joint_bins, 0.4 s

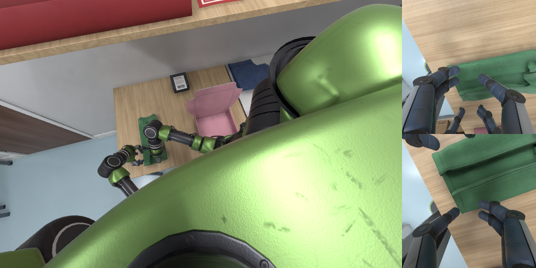R joints -40 1 98 42 -104 80, 328 93 859, 3 10 -99, 84 -55 -3, 33, tips 0 -26 146, 12 25 147, -12 24 147. L joints 10 -20 118 34 -73 135, 381 200 862, -4 -11 -99, 82 -57 3, 33, tips 0 25 146, 12 -25 147, -12 -25 147. Torso joints 693. Base. Camera 75 -28 1670, 26 -18 -95, -56 -83 0

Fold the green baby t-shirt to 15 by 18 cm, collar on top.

125 135 107 119 119 91 67 128 128 128 128 128 128 128 128 128 123 115 121 117 158 148 68 128 128 128 128 128 128 128 128 128 128 128 128 128
